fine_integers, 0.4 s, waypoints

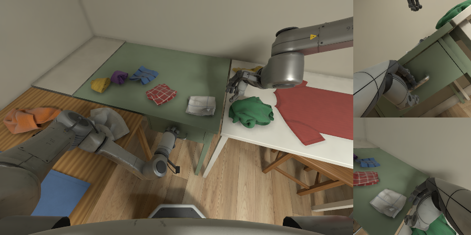R 572 -221 953, 2 26 -97, 100 -9 0, 34, tips 14 25 134, 25 76 135, 7 76 135, -11 76 132. L 525 8 683, 59 -18 -79, -75 23 -62, 23, tips 15 -31 134, 25 -70 136, 6 -70 136, -11 -71 132. Base. Head 0 53. Camera 129 -1 1394, 59 0 -80, 0 -100 0
57161,-22122,95347,-21728,-19949,-2873,3426,1446,2546,13385,2505,7559,13492,697,7625,13499,-1134,7636,13150,52546,827,68259,-15822,21265,-7331,2321,1530,-3092,13440,2467,-7036,13562,614,-7030,13564,-1149,-7101,13160,0,0,0,-2,9304

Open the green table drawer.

57147,-22060,95368,-21724,-19948,-2880,3434,1497,2594,13384,2470,7641,13463,698,7669,13568,-1129,7568,13173,52523,964,68273,-15799,21337,-7335,1690,1630,-3592,13440,2467,-6636,13562,614,-6631,13564,-1149,-6701,13160,-56,0,-6,11,9313
